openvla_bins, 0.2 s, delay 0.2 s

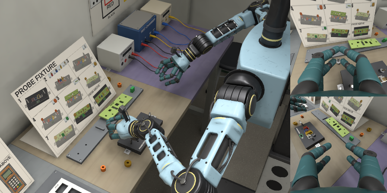R 74 -84 1539, -76 62 17, -36 -62 70, 33, tips 19 -25 131, 19 24 131, -19 29 129, -19 -30 129. L -123 108 1327, -65 -3 76, 67 -50 55, 0, tips 19 8 131, 19 -4 132, -19 -13 132, -19 12 132. Base. Camera 1080, 0 -74 -67

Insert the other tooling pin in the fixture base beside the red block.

128 128 128 128 128 128 74 128 128 128 128 128 128 128 128 128 128 128 128 147 137 137 128 130 129 0 128 129 128 128 128 128 128 128 128 128 128 128 128 128 128
